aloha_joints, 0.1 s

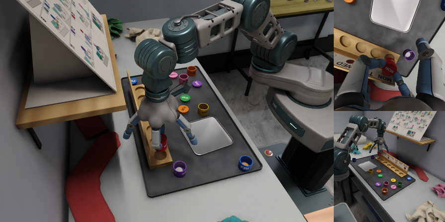R joints 41 -63 43 62 -1 76 -44, 639 73 106, -1 0 -100, 40 92 0, 32, tips 0 -25 156, 98 0 156, 0 26 156, -98 0 156. Torso joints 523. Base. Camera 747 526 650, -20 -70 -69, -96 28 -1
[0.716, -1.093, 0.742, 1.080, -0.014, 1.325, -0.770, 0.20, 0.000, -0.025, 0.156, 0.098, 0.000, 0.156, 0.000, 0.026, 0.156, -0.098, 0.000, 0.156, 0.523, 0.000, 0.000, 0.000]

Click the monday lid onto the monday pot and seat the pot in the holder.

[0.724, -1.103, 0.751, 1.093, -0.009, 1.295, -0.774, 0.11, 0.000, -0.002, 0.145, 0.098, 0.000, 0.155, 0.000, -0.010, 0.135, -0.098, 0.000, 0.156, 0.523, 0.000, 0.000, 0.000]
